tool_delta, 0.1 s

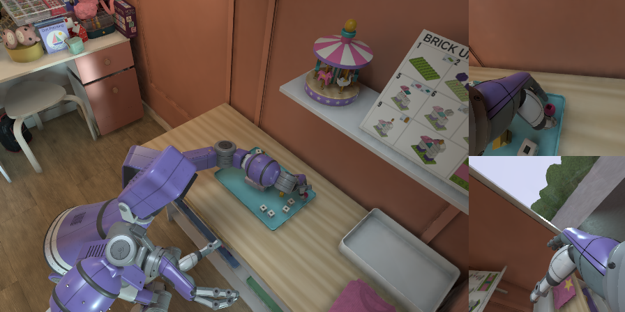R 11 693 304, 94 6 34, 33 10 -94, 96, tips 15 -12 123, 21 106 124, 4 106 125, -13 107 122. L 357 1144 843, 40 91 -11, -25 0 -97, 26, tips 15 -19 124, 15 -75 125, 6 -44 74, -10 -40 66. Base. Camera 1922, 3 74 68, 100 -5 0

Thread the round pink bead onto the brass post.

R500500500 L499499507t500500500i500500500m500500499r500500500
